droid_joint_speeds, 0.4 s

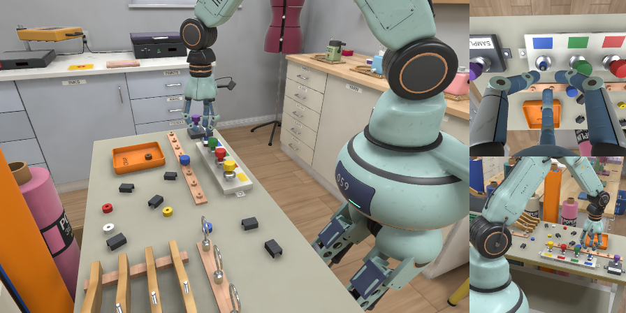R joints 33 28 105 7 40 -103, 399 -263 89, 1 0 -100, 42 91 1, 27, tips 0 -22 146, 18 10 146, -19 11 147. Torso joints 271. Base. Camera 507 478 412, -23 -84 -50, -96 26 1

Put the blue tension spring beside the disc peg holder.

[0.03, 0.13, 0.04, 0.01, -0.17, -0.08, 0.85, 0.000, 0.013, 0.002, -0.010, -0.004, 0.001, 0.012, -0.007, 0.000, 0.000, 0.000, 0.000, 0.000]
